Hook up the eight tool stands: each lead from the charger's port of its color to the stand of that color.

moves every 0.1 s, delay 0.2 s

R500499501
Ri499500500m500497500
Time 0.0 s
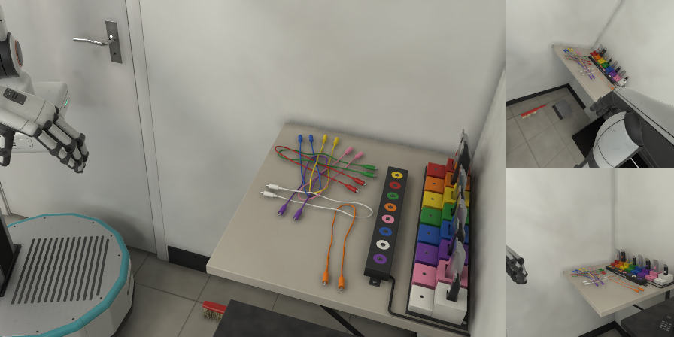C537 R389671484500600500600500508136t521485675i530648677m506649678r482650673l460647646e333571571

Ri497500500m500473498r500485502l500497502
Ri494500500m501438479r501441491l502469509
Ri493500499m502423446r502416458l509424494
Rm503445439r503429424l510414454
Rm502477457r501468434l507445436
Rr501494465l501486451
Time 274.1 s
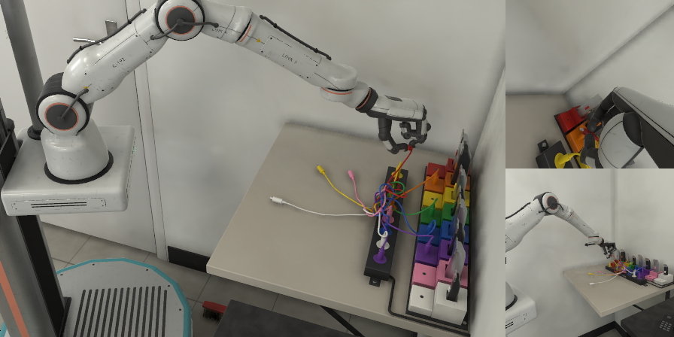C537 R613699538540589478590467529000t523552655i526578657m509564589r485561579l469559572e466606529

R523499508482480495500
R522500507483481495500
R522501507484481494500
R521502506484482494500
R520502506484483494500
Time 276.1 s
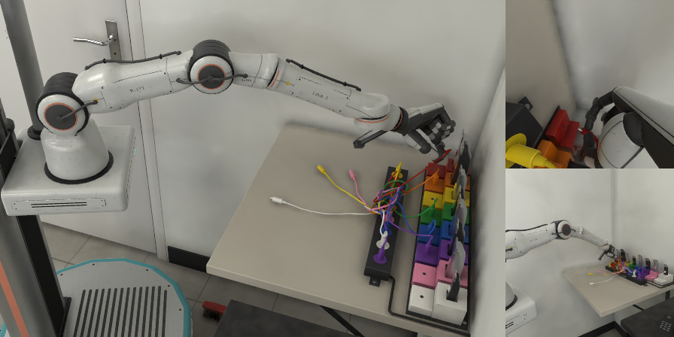C537 R639708543574559468545492589000t524552655i530577657m509565589r486562579l469560572e480637528

R499512498t502516492i500485491
R499510499t502514494i500488493m500500499
R499508500t502511495i502490494l500500499
R499506499t502510496i502491495
R498504499t502511495i502490494m500500501l501500500
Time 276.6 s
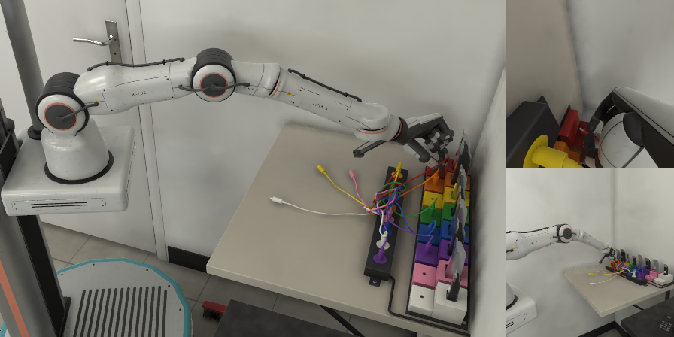C537 R639715543574559468545493589000t524552655i526578657m509564588r486562579l468560572e481641527

R497503500t502510496i502491495
R496501500t501511495i502490494
R496502500t501510495i502491495
R496502500t502512494i502489493
R496502501t502514493i502487492
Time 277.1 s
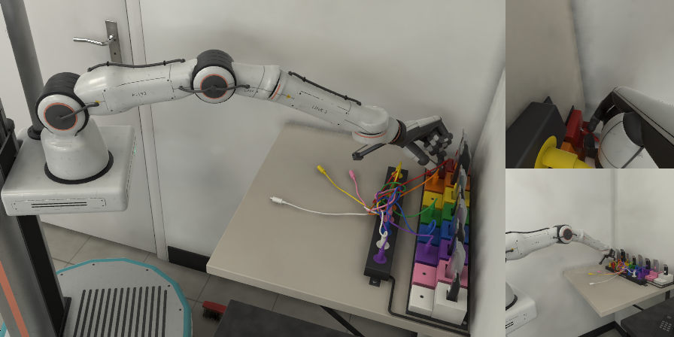C537 R639716542575558468545492589000t523552655i526578657m509564589r486562579l469560572e481641527

R495502502t503516492i503485491
R495501503t503517491i504484490
R495500503t503519491i504482489
R495501503500500501500t503519490i503481488
R494502502
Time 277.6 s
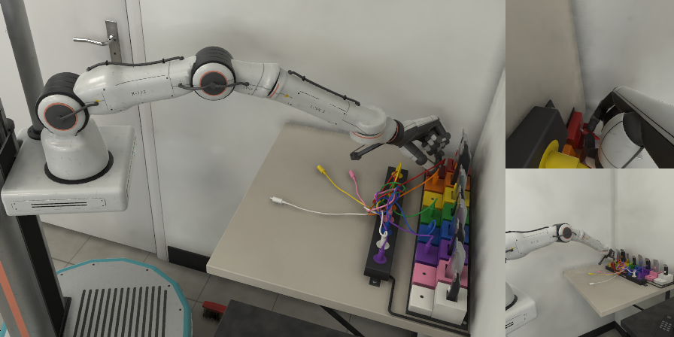C537 R638716544575558468545492589000t523553654i529578657m509565589r486562579l469560572e481639528

R495502503t504519490i503481488
hold
hold
R498501500
hold
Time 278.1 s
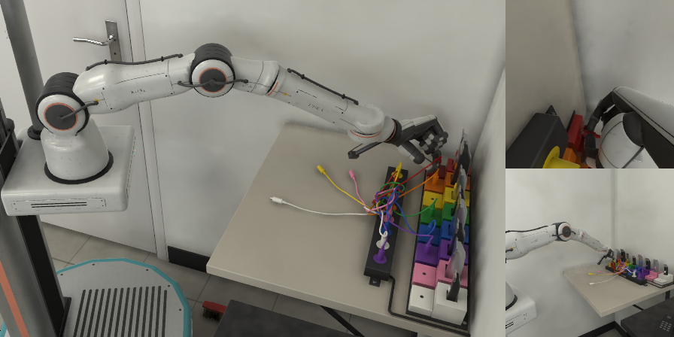C537 R636717545574559468545493589000t522553655i527579658m509565589r486562579l469560572e481638528

hold
R498501500499500499500t506527485i505474481r500500501
R498502500498500498500t506529483i505472479
R498503501498500498500t507529483
R498503500499500498500
R498505500501500498500
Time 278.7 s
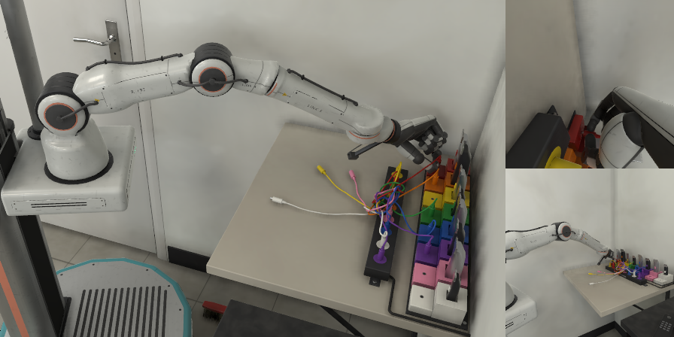C537 R636717545575557467544493589000t521553655i526579658m509565589r486561580l469560572e480638529

R498507499502500498500
R498509499502500499500r499500499
R498511499502500499500
R498511499502500499500
R498512499502501500500
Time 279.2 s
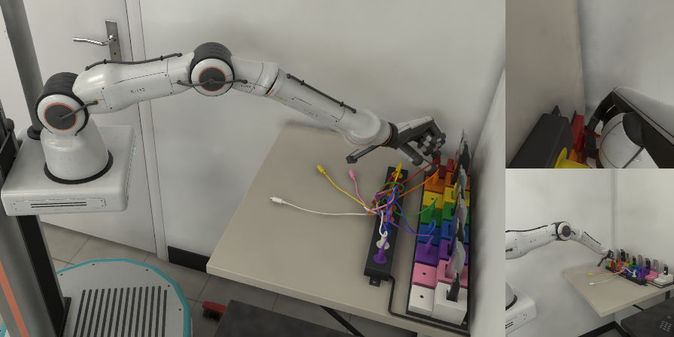C537 R636717544577555468544490589000t521553654i526579658m509565589r486561579l469560572e480638528

R498512499502501501500
R498512499502500502500
hold
R498512500
hold
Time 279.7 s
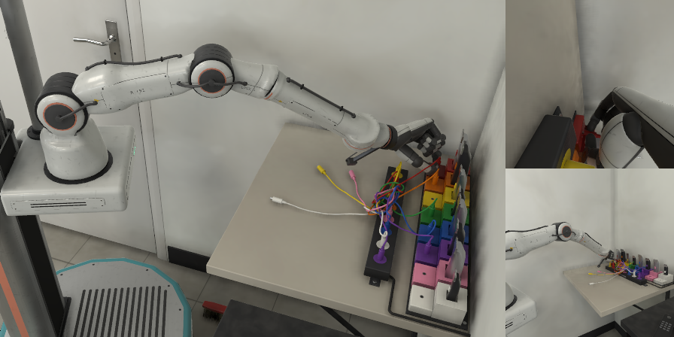C537 R636718544578556470544486589000t521553654i526579658m509565589r485561579l469560572e481638527

hold
R498505500t504515493i503485491
R499500500t501500500i500499500l500500501
R499498500500500500500t500499500i500501500l500500501
R499497500t500498500i500502500l501500500
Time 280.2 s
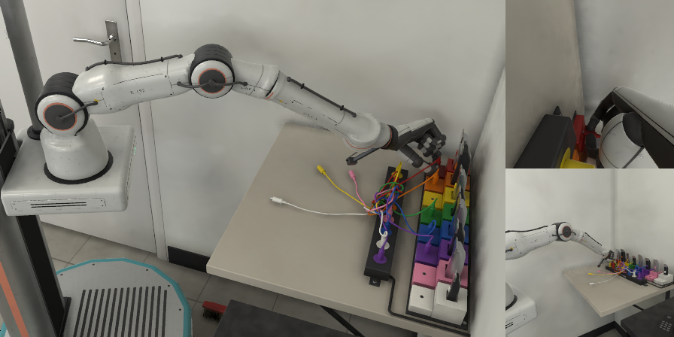C537 R636718544577556470544486589000t521553654i526579658m509565589r485561579l469560572e481638528

R499495500498500501500t500498500i500503500l501500500
R500492500496500503500t500497500i499503500
R500490500495500504500t501494500i499507500m500498506r500498505l501497503
R500491499495500504500t503494500i499505499m500497510l501498504
R500492500496500504500t504495500m500497511r501497510l501497508
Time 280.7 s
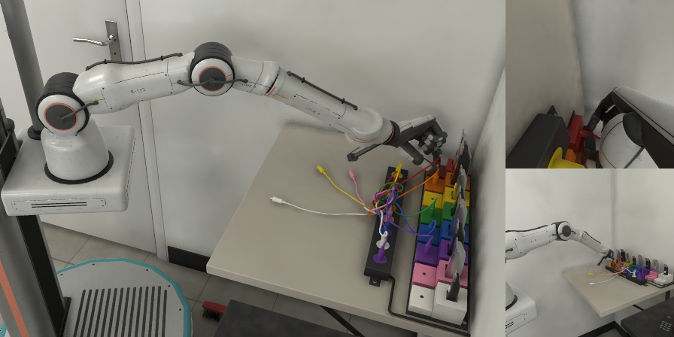C537 R636715545575557468544492589005t521548654i526583658m509564590r485561580l468559573e480637528

R500492498496500504500t503499500m500500509r500499506l501499504
R500493497497501502500t502502500m500500503r500500505
R499495497498501501500m500500503r500500503l501500502
Rt500502501m500500503r500500503
Rr500500503l500500502
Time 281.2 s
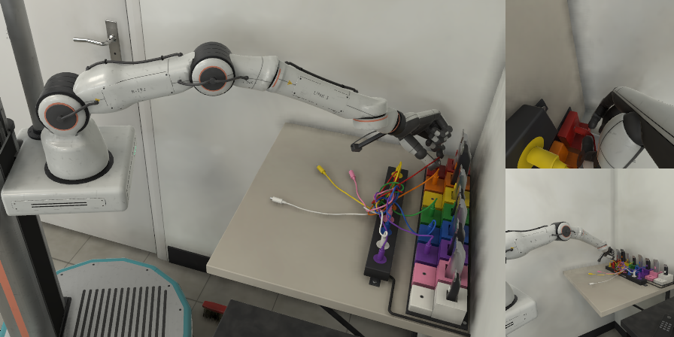C537 R637712543572559463545500589007t526546654i525587657m509561602r486558590l469556580e480638529

Rt499501500r500499502l500500503
Rt498501500r500499502
Rl501500502
R498499499l501500501
hold
R498499499t499501499
hold
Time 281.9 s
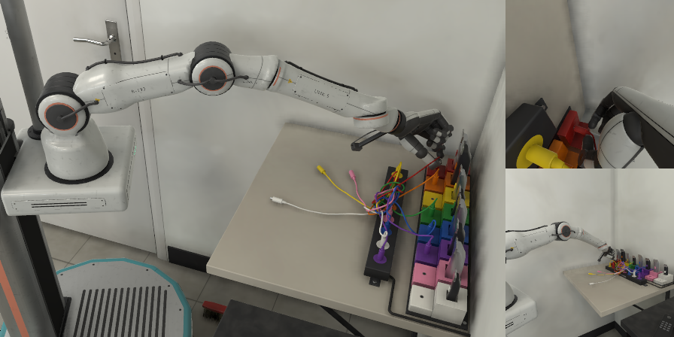C537 R637712543572559463545501589006t524547655i525587657m509561605r486557594l470556584e480637529

hold
R498499499500499500500t499501500i500498500
Rt500504500i501495500
hold
Rt500504500i500495500
R498500500500501500500t500503500i500495500
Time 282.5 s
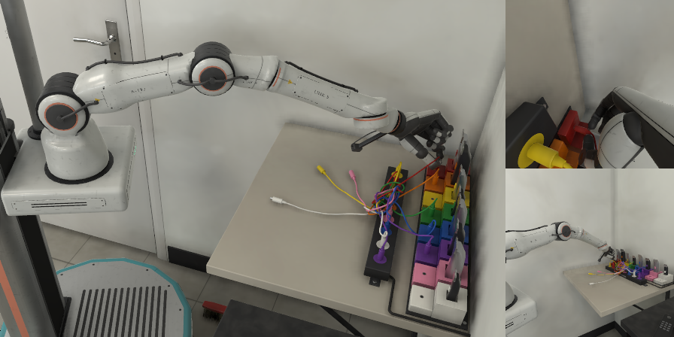C537 R637712543572559464544501590001t524550655i526583657m509561605r486557594l470556584e480637529

R498501500t500503500i501495500
R498504500t500504500i501494500
R498506499t500504500i500500499
R498508499t501505497i501494497r500500499
R498511499t502517491i503483490m500500496r500500496l500500497
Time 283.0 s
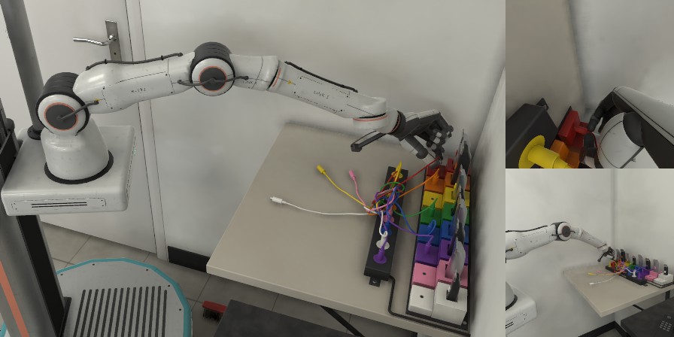C537 R637713543572559463545500589000t524553655i526579657m509562605r486557594l470556584e480638529

R498512499t504526484i505473483l501500496
R497515499t505529483i505471481m500500495r500500496l501501496
R497517498m500500495r500500496l501501496
R497517498t506528483r500500496
Rm500500496r500501496l501501497
